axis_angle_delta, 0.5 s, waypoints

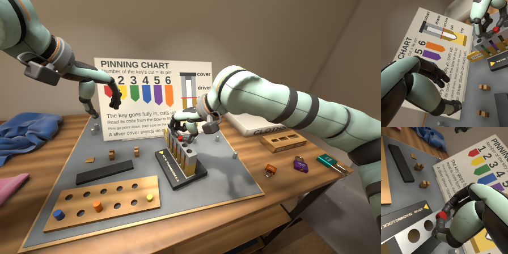R 565 -102 110, 3 8 -100, 77 64 7, 4, tips 14 27 90, 15 49 92, 5 38 53. L 597 72 196, 9 2 -100, -72 69 -6, 36, tips 13 -15 105, 18 -64 105, 3 -64 106. Base. Head -16 17. Camera 258 -26 372, 78 -26 -57, -26 -96 9

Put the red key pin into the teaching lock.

right position: 0.0 0.0 0.0; gripper: 1.1; thumb: 0.0 -0.5 0.0; index: 0.0 0.6 0.0; middle: 0.0 0.0 0.1
left thumb: 0.0 0.0 0.0; index: 0.0 0.0 0.0; middle: 0.0 0.1 0.0
base: 0.0 0.0 0.0
